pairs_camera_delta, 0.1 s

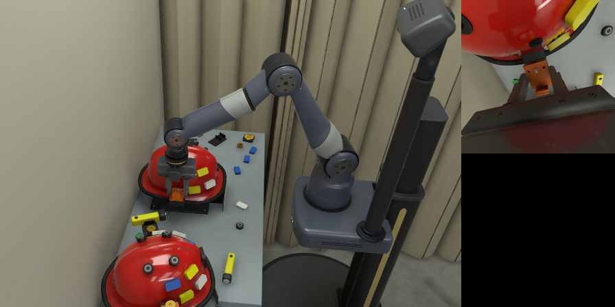R -167 118 1438, -5 79 61, 100 8 -3, 41. Base. Camera 1125, 5 -79 -61

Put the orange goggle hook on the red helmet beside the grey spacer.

position x=+0 y=+2 z=+1 rotation rx=+0.5 ry=-0.1 rz=+0.1 grip=-10 | base forward=+0 left=+0 turn_left=+0.0
